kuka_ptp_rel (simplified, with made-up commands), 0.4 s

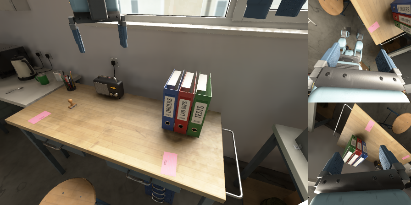R joints 10 124 26 120 -41 100 -140, 334 -387 681, 0 0 -100, 0 100 0, 94. L joints 111 5 -82 79 -71 103 -101, 537 -78 607, 0 0 -100, 0 -100 0, 94. Torso joints 492. Camera 146 -37 696, 72 -34 -60, -43 -90 0

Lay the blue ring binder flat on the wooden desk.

R: PTP_REL {A1 0.58, A2 -0.84, A3 -0.71, A4 -0.32, A5 0.47, A6 -1.14, A7 0.37}
L: PTP_REL {A1 0.04, A2 -0.09, A3 0.00, A4 -0.10, A5 0.00, A6 0.02, A7 0.00}
